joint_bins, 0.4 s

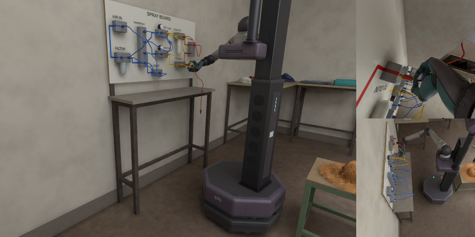R joints 56 90 55 59 5 73 76, 624 -76 979, 29 91 29, -12 33 -94, 0, tips 16 36 107, 19 51 108, 6 45 63, -10 43 56, -22 42 51. Torso joints 790. Base. Camera -649 1198 996, 71 -66 -25, -68 -74 2

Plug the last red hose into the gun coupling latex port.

125 129 128 124 129 130 129 0 128 129 127 128 127 128 128 128 128 128 128 128 128 128 128 128 128 128 128
